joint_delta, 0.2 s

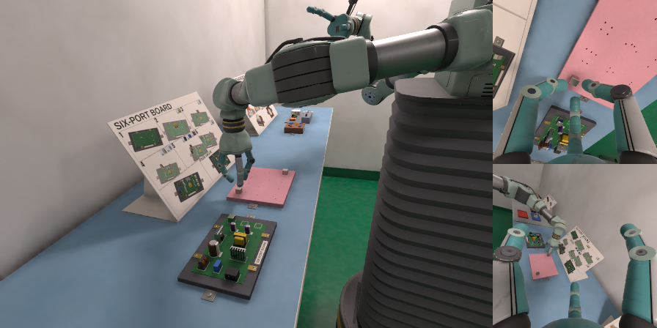R joints 39 34 7 130 120 -87 115, 445 -148 440, 43 90 -7, 90 -43 -6, 142, tips 0 -82 147, 71 41 147, -71 41 147. L joints 82 36 -98 75 -120 91 -99, 578 252 62, -1 0 -100, -39 -92 0, 27, tips 0 21 146, 18 -11 146, -19 -11 147. Torso joints 410. Base. Camera 242 839 420, 42 -80 -42, -90 -44 -6

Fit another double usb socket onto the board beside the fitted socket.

Rt500500500 L472491502479495471502499t500500500i500500500m500500500 B500500500
